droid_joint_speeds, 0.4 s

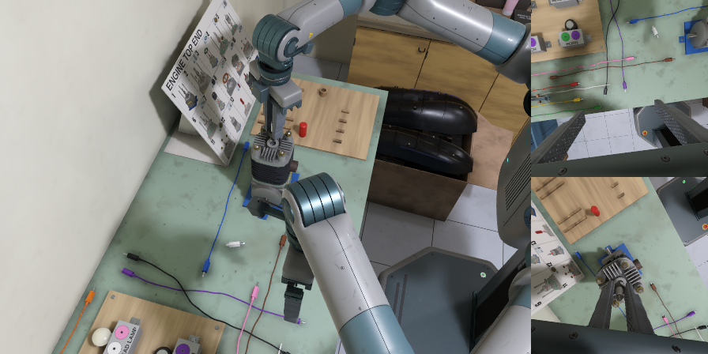R joints 107 8 -91 72 -75 96 -165, 657 24 1069, 0 -1 -100, -76 64 0, 19. L joints 116 63 -92 111 -71 105 -129, 505 376 1100, 0 0 -100, 1 -100 0, 128. Torso joints 650. Base. Camera 466 737 1924, 16 -55 -82, -96 -29 0

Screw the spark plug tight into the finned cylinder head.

[0.01, -0.01, -0.01, 0.00, 0.01, -0.01, 0.00, 1.00, 0.00, 0.00, 0.00, 0.00, 0.00, 0.00, 0.00, 0.00, -0.002, 0.000, 0.000, 0.000]
